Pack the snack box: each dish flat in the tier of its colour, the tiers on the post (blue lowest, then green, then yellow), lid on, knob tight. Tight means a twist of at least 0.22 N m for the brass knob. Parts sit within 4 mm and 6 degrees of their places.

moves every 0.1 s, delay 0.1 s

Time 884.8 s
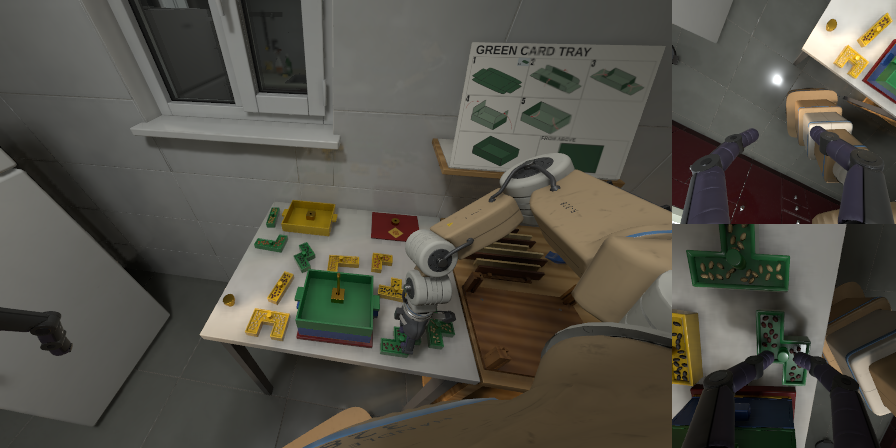C543 R543658311500600500487500401022t500480646i500519647e583555328 L404577273500600500590500543059t500538646i500462646e378502227 E474543

R500502499
hold
Rt500505500i500495500
hold
Ri500495500
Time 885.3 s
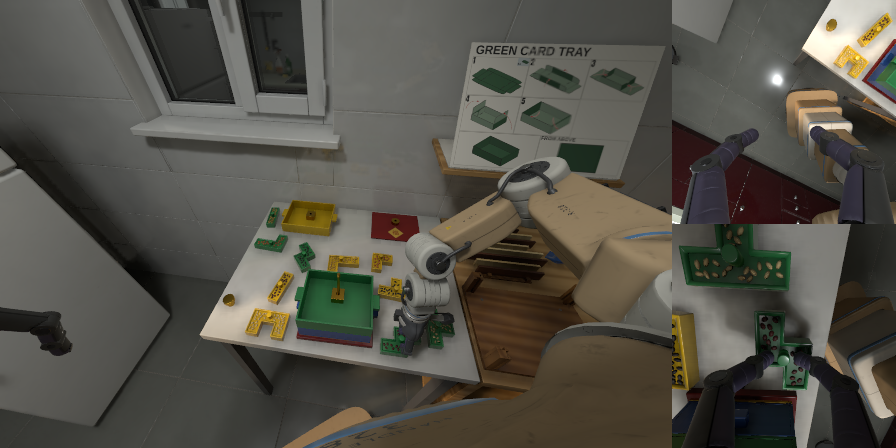C543 R543659311500600500487500401021t500481646i500519647e583556328 L404577273500600500590500543059t500538646i500462646e378502227 E474543

Rt500505500i500495500
Rt500499500i500495500
Rt500501500i500499500
Rt500506497i500492496
Rt500513495i500485493
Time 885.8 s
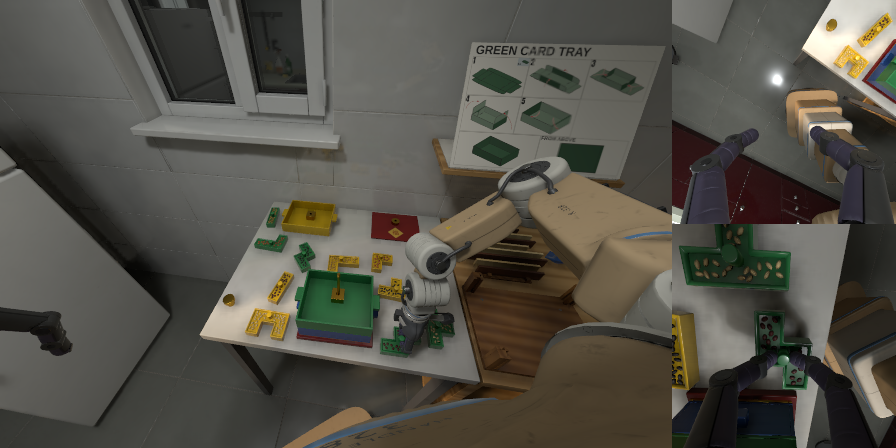C543 R543659311500600500487500401012t500484646i500513647e583556328 L404577273500600500590500543059t500538646i500462646e378502227 E474543

Rt500516493i500479490
hold
Ri500479490
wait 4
R499498499
hold
hold
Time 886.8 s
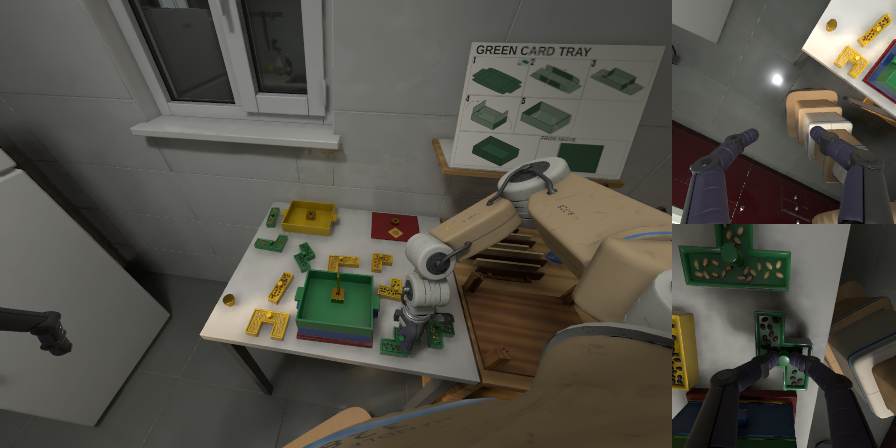C543 R542659311500600500487500401008t500487645i500512646e582556328 L404577273500600500590500543059t500538646i500462646e378502227 E474543

hold
R500491499
R500481499
R499470499
